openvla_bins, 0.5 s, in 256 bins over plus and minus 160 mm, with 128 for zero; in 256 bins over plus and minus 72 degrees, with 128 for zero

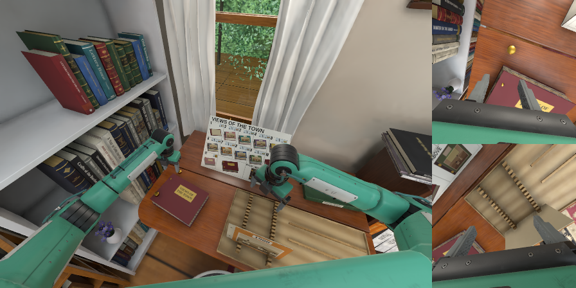R 182 190 596, -2 70 71, 62 57 -54, 110. L -226 124 821, -2 70 71, 97 18 -15, 55. Base. Head -6 45. Camera 776, 2 -70 -71

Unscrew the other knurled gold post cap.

128 128 128 128 128 128 255 92 179 65 127 150 151 163 128 128 128 128 128
